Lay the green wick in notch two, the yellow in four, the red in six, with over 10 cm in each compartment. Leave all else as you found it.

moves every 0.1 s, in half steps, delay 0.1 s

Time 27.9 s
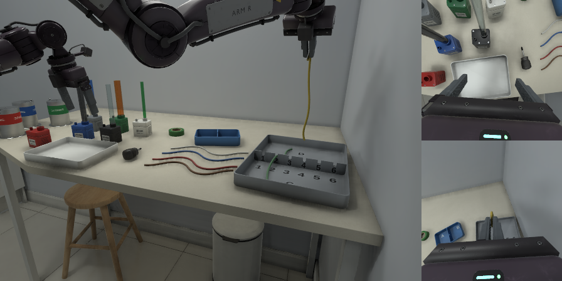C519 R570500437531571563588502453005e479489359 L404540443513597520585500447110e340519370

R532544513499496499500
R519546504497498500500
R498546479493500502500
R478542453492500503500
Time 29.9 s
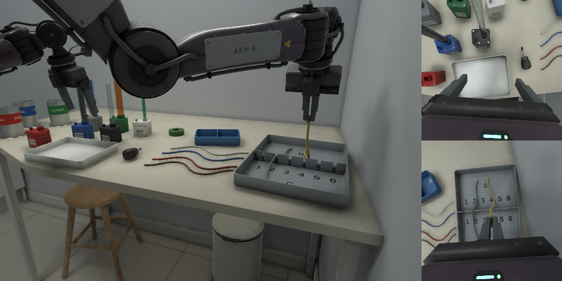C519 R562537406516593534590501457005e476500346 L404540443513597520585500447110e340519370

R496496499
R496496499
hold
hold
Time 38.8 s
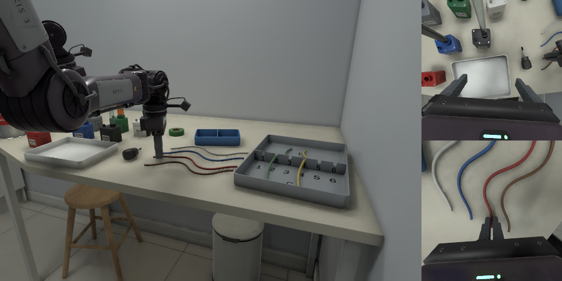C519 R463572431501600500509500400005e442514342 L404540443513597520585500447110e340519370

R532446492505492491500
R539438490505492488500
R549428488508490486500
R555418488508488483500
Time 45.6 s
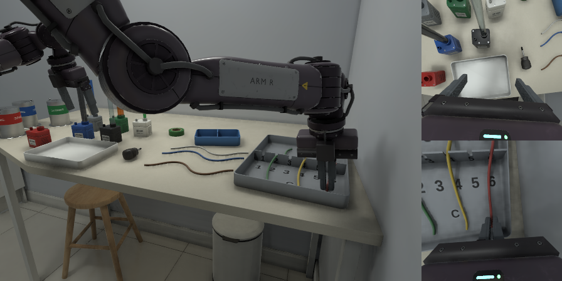C519 R565570376517598504589486456005e481504327 L404540443513597520585500447110e340519370

R496502496
hold
hold
hold
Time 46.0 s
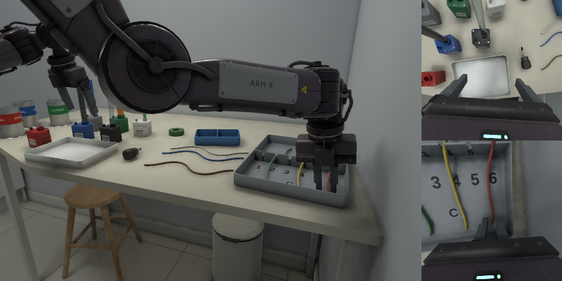C519 R565572376517598504589486456018e481504327 L404540442513597520585500447110e340519370

R497498500
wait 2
R497476500503500500500
R496452502507502498500
R492430506510502495500
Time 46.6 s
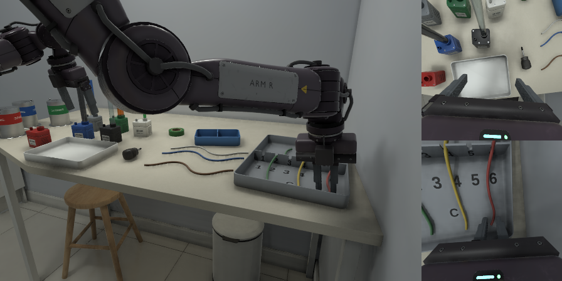C519 R565570376517598504589487456018e481504327 L404540443513597520585500447110e340519370

R483420509513504495540
R461430524518512495540
R441448540521520495540
R428460548521522495540
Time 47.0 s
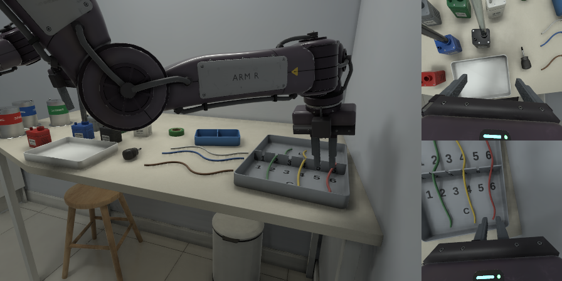C519 R561555379521597514586488450018e472509329 L404540442512597520585500447110e340519370

R423466551521524498540
R427470549521524498540
R432472546520520496540
R445478536515516498540
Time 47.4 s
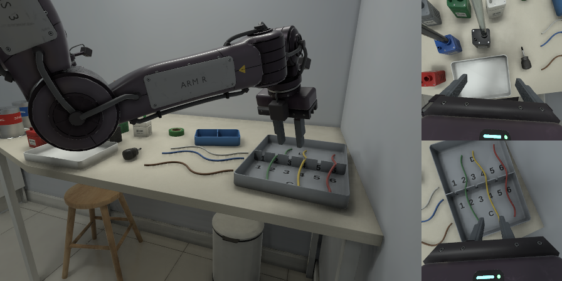C519 R545547390528593525575495434041e457515330 L404540443513597520585500447110e341519370

R461484524510512498540
R481492512507506498540
R494498503503502500540
R497498500500500500531
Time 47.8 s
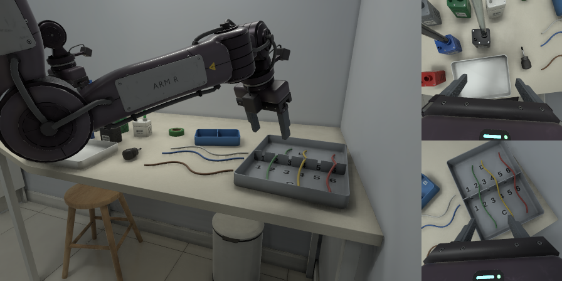C519 R537543396532590530568500427079e450517327 L404540443513597520585500447110e341519370

hold
R499498499
hold
hold
hold
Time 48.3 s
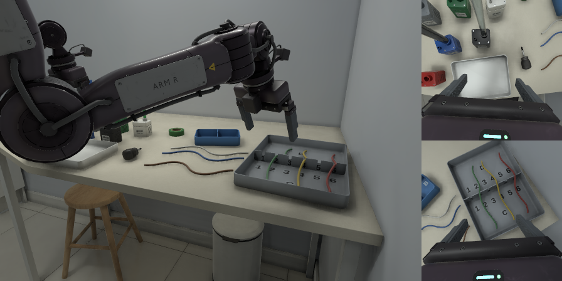C519 R537543396532590530568500427110e450517327 L404540443513597520585500447110e341519370

hold
R499498499
R499500499
hold
R499498499
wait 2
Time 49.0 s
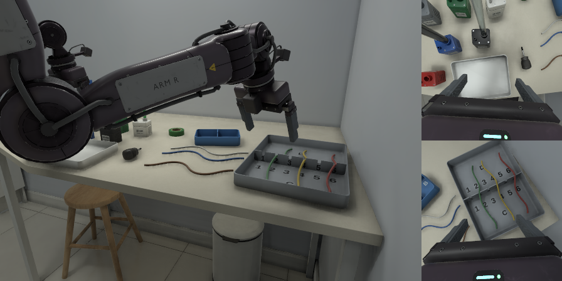C519 R537544396532590530568500427110e450517327 L404540443513597520585500447110e341519370

hold
hold
hold
hold
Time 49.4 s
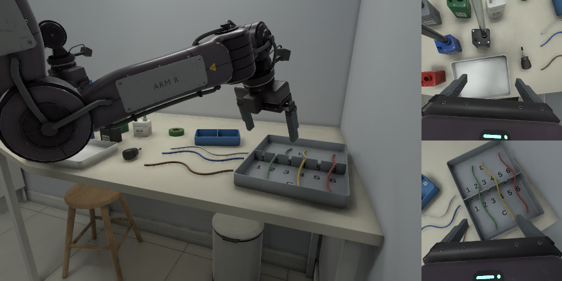C519 R537544396532590530568500427110e451517327 L404540443513597520585500447110e341519370

hold
hold
hold
hold
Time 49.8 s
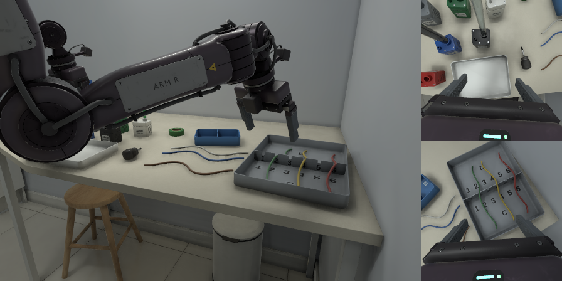C519 R537544396532590530568500427110e451517327 L404540443513597520585500447110e341519370

done
